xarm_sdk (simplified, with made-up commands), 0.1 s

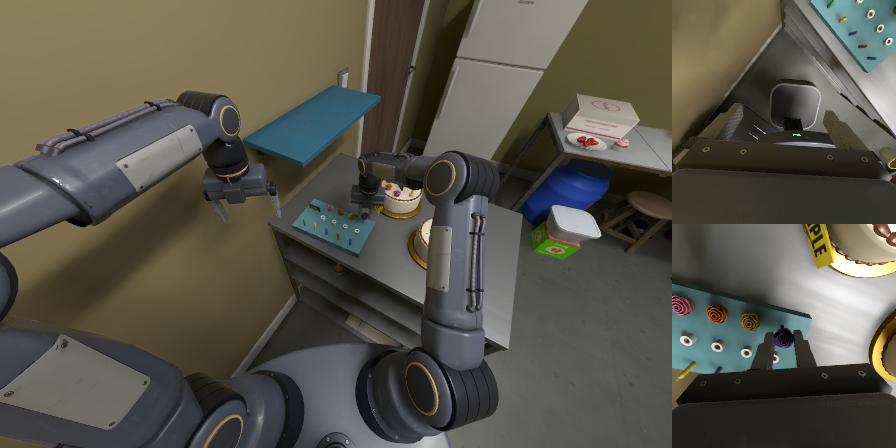R 593 -194 76, 0 0 -100, -28 -96 0, 25. L 424 138 309, 0 0 -100, 0 -100 0, 110. Base. Camera 50 -10 695, 63 -9 -77, -13 -99 0
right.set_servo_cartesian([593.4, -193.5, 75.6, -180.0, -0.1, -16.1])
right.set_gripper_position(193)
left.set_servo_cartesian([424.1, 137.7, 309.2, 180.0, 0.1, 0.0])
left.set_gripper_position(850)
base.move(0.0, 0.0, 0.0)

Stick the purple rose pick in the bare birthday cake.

right.set_servo_cartesian([580.7, -220.8, 100.8, -180.0, -0.1, -3.1])
right.set_gripper_position(0)
left.set_servo_cartesian([424.0, 137.7, 309.2, 180.0, 0.0, 0.0])
base.move(0.0, -0.1, 0.0)
